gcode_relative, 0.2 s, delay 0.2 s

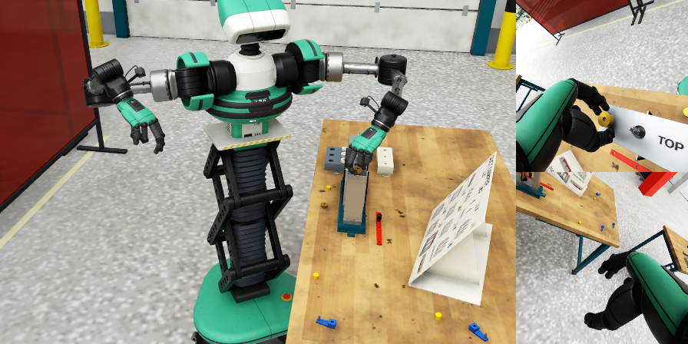R 311 -429 351, -2 -1 -100, 82 57 -2, 68, tips 15 5 124, 24 88 125, 6 88 125, -9 40 66, -21 39 59. L 455 181 224, -2 -1 -100, -22 98 0, 29, tips 15 -25 124, 24 -69 126, 6 -69 125, -10 -40 66, -22 -39 60. Base. Camera 1678 -653 1012, -81 33 -49, 38 93 0

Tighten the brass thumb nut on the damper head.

T1 G91 G1 X0.0 Y0.0 Z0.0 A0.0 B0.0 C0.0 S67.7
T2 G91 G1 X0.0 Y0.6 Z-0.1 A0.3 B0.4 C19.5 S29.7
